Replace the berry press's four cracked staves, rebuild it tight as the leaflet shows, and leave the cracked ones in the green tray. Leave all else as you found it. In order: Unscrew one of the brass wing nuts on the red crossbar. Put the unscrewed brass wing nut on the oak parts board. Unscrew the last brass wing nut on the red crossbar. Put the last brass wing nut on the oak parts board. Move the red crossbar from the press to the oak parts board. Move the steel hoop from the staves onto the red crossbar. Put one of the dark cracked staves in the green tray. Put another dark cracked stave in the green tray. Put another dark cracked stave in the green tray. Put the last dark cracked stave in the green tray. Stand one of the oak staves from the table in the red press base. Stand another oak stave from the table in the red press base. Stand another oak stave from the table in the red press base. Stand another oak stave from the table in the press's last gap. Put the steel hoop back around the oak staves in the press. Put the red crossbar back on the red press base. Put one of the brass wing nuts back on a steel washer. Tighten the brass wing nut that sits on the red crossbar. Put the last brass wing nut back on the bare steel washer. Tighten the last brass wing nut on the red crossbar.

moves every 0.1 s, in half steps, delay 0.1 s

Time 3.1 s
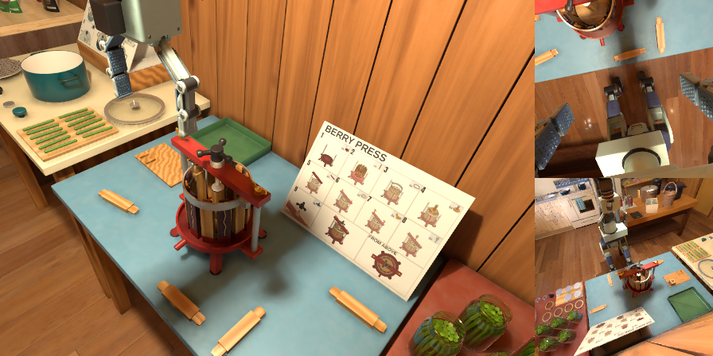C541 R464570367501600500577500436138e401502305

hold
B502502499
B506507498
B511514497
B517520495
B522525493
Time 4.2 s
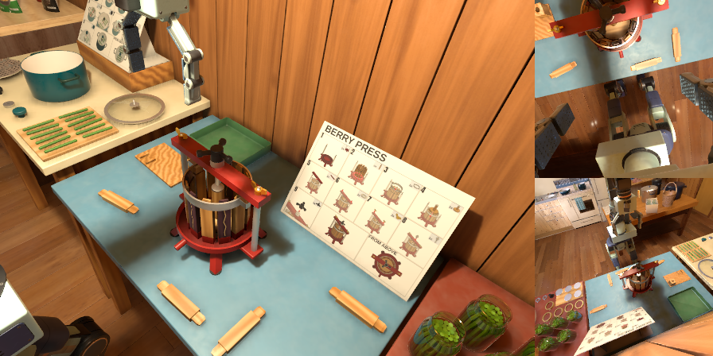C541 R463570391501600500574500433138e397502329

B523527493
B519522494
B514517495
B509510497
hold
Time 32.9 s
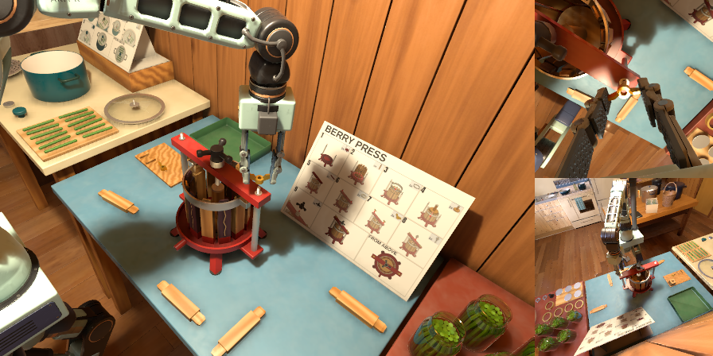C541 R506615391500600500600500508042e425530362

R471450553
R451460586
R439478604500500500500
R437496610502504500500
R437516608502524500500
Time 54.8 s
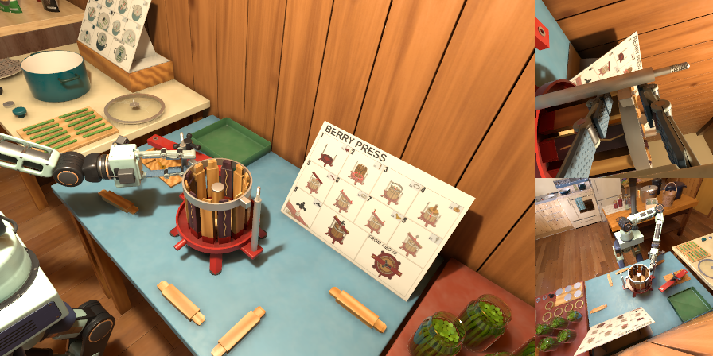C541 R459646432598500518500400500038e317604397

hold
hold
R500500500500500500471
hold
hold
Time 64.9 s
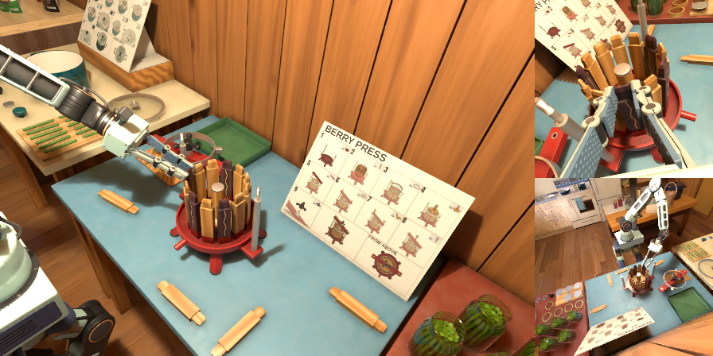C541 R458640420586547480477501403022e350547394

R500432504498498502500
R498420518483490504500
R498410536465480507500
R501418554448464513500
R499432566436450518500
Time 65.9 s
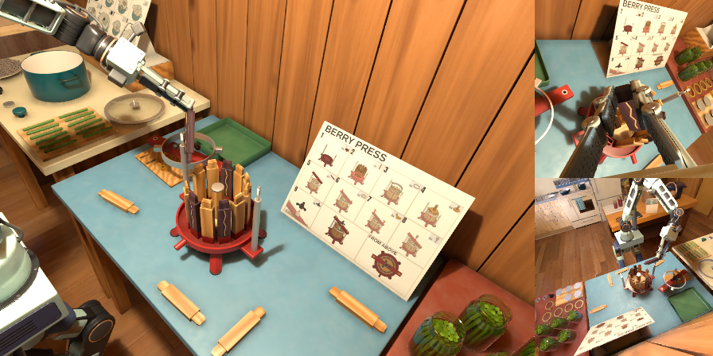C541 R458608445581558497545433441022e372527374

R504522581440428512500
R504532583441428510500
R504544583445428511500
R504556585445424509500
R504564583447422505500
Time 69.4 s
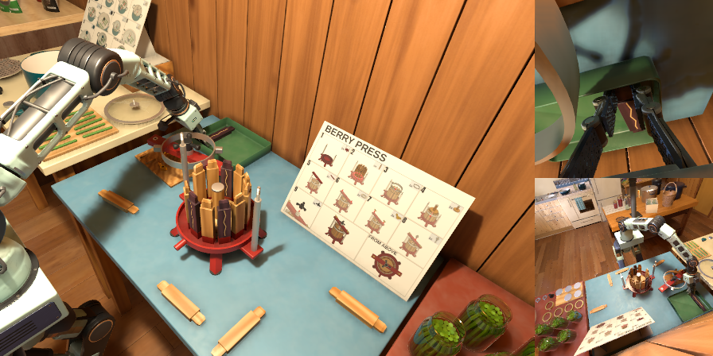C541 R457687518533587536426500567025e419580420

hold
hold
hold
R500480498
R500454498
R500428498502498502500
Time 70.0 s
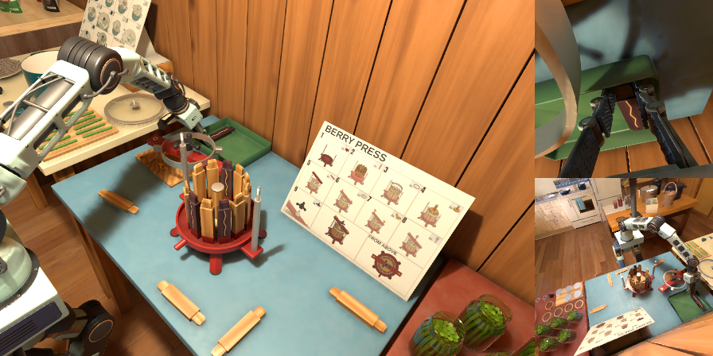C541 R457685518533588535426501567029e419579420

R501420490504500504500
R511412471509506513500
R519412450518516524500
R531418433526532537500
R536426423531546547500
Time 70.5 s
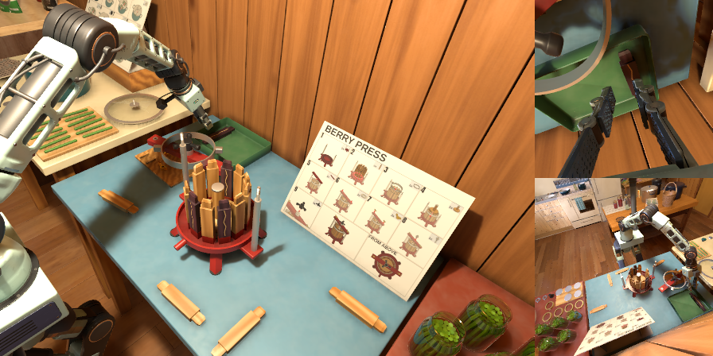C541 R460662509525587542433484573029e424561408

R541434416531554551500
R543440412527556553500e549448388
R545444410525556555500e547460388
R545446408523556555500
R546450404521558554500
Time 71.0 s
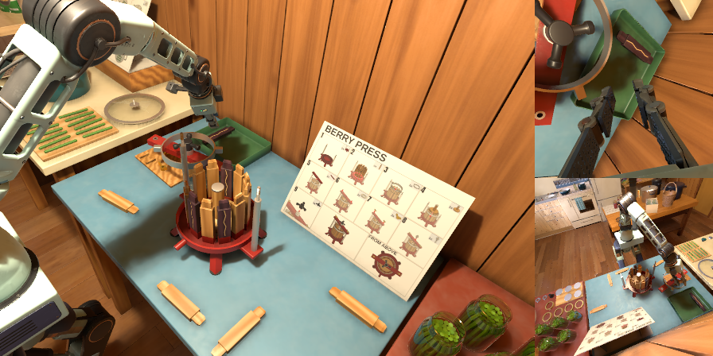C541 R472645485510581557493443582029e438544378

R544452404519558554500
R542456402519558556500
R538462399518560558500
R532468399520564558500
R526474404520564558500
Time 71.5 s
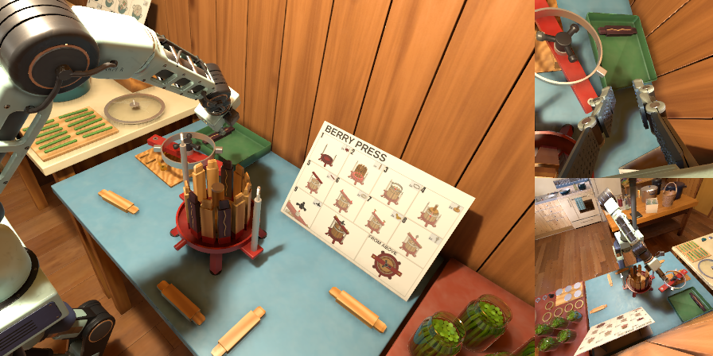C541 R483633458506573568564445554029e442537347

R517484407522564559500
R511494415522562557500
R504504422523562553500
R497510431521556548500
R493518447517540536500
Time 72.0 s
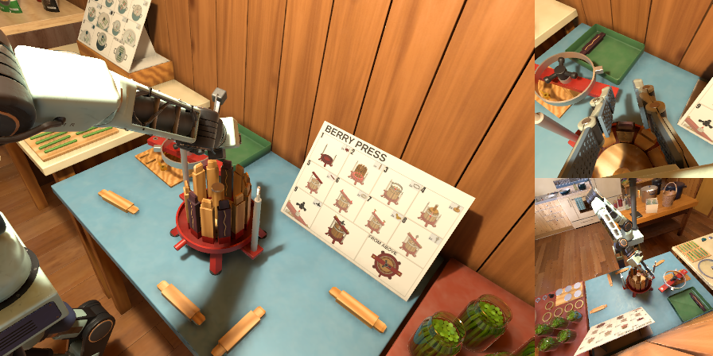C541 R486631434515562577599485494029e439537320

R493524465512524521500
R496518483505512511500
hold
hold
hold
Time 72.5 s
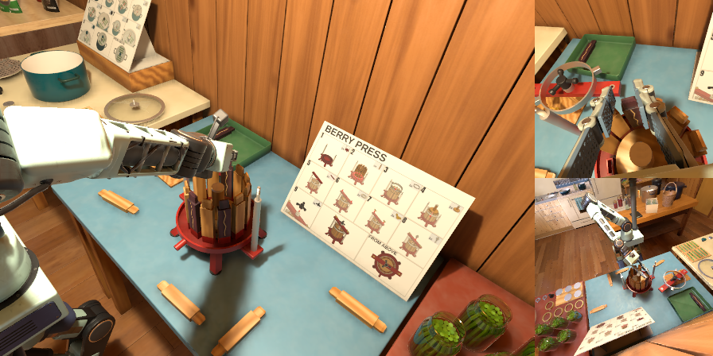C541 R485635428519559578597500476029e441545306

hold
hold
R500518500
R500536498
R500540498
R498534500500500498500
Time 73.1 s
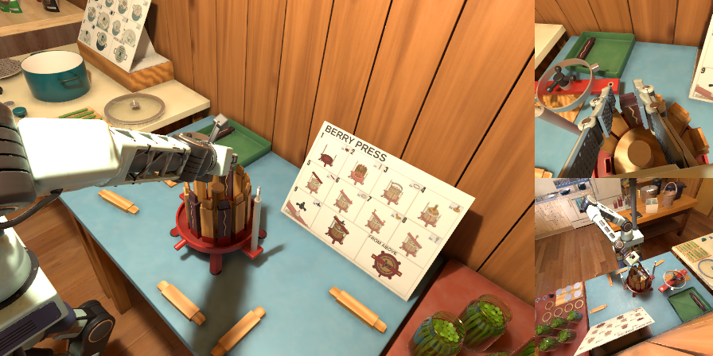C541 R485639427519559578597500477029e444548305

R500520500
hold
R500500498
hold
hold
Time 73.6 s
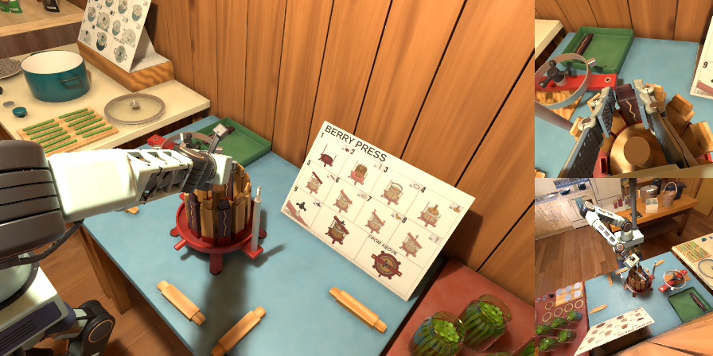C541 R485643427519559578597499477029e448554302

R500500500500500500481
hold
hold
hold
hold
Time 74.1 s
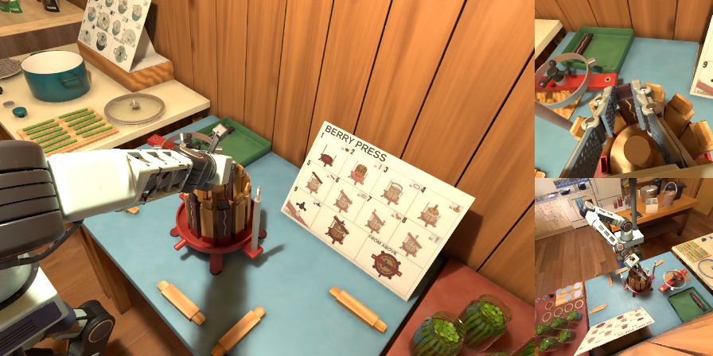C541 R485643427519559578597499477022e448554302

hold
hold
hold
hold
R500474500
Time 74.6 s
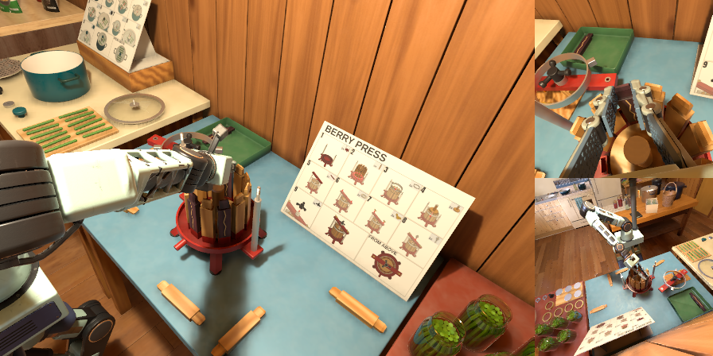C541 R485643427519559578597499477022e448554302

R500450500
R500438500
R502438504500502502500e440434536
R513446515503510514500e451442551
R521456530507520529500e470456563
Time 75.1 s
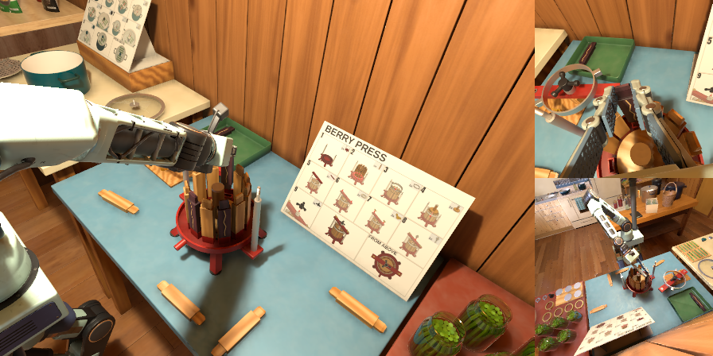C541 R485629428519560578597501475022e437540308

R526478545511532551500e492470578
R526496557513542570500e511484588
R522512562509546575500e523496589
R514524564504546577500e530506585
R505536567502546577500e532516584
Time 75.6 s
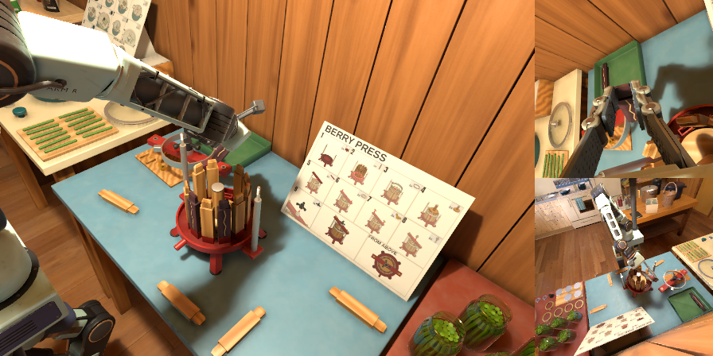C541 R492627442511562578566554448022e435533331

R499546570498548576500e534524584
R494556576494550576500e531528588
R490562577491552573500
R486568579489556571500
R486570577487556569500
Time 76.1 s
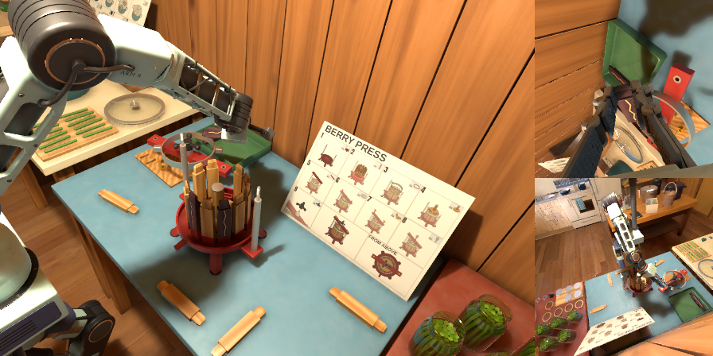C541 R491641463499568573487572432022e444540355

R488570575485556567500
R489570573483558565500
R491568569482560560500
R496566564480560556500
R500566560479556552500
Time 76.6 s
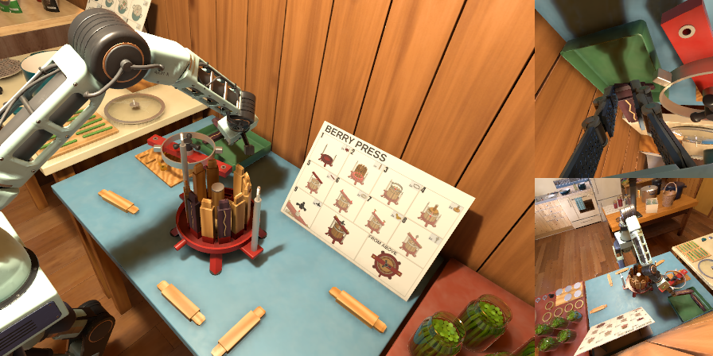C541 R488660483491576564419532451022e446554383

R500566556481550544500
R502560540487536529500
R504546522495520514500
R503524508499510506500
hold
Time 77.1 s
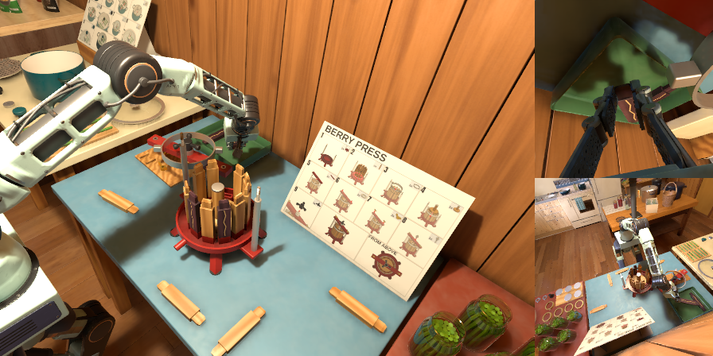C541 R488676494488581557402500479022e444572401

hold
hold
hold
R498514496502500498500
R499530494
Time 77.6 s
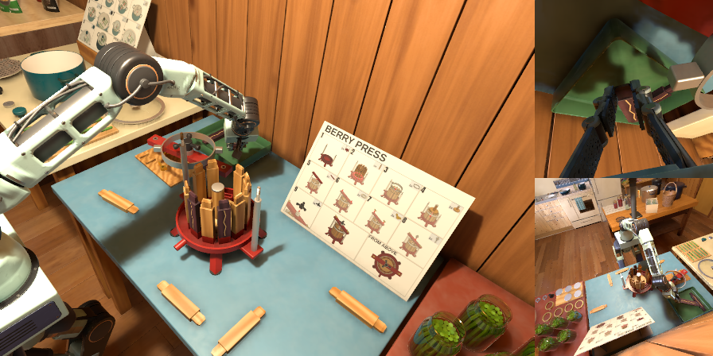C541 R488676494488581558402500480022e444572401

R498540496502500498500
R500542498
R500540498
R500532500
R500518500
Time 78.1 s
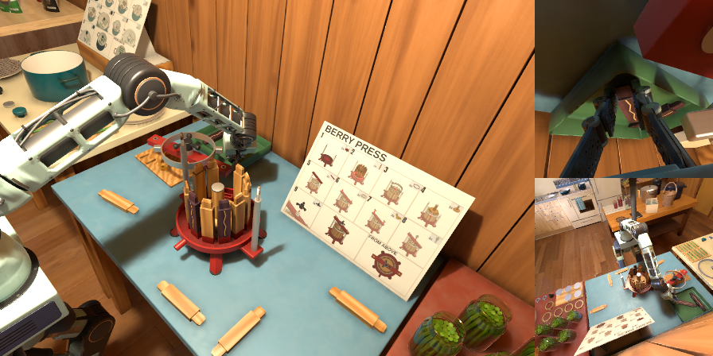C541 R488687493489580559402501480022e447577401

R500508498500500500500
hold
hold
R500508498498500500510
R500508498498500500507
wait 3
